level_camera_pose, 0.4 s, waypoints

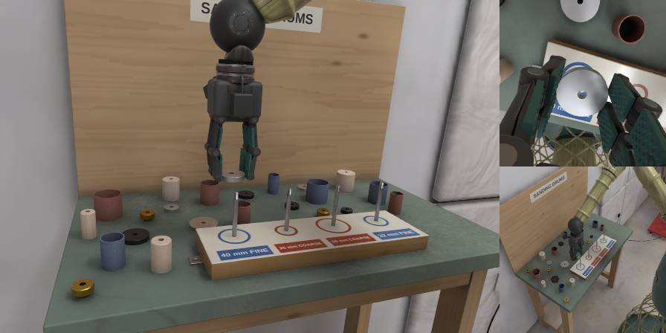R -23 173 610, 0 100 0, 94 0 33, 44. Camera 1180, 1 27 96, 100 -5 0
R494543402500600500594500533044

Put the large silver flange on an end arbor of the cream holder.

R497546396500600500594500533034
